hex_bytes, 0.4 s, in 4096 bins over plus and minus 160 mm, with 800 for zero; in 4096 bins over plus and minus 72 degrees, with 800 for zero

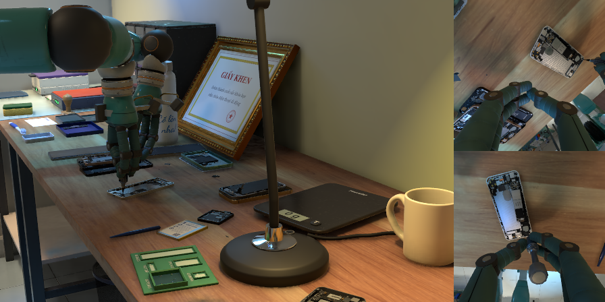R -210 329 1172, 0 100 0, 55 0 -83, 4, tips 0 -11 145, 12 8 146, -12 12 145. L -202 335 1324, -20 95 -24, -33 -29 -90, 0, tips 0 4 145, 12 -4 146, -12 -5 146. Base. Camera 391, -1 25 97, 100 2 0

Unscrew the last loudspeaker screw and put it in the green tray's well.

801800818800800800FFF8008347E38007D67F38007D97F3800800800800800800FFF800800800800800800800800800800800800
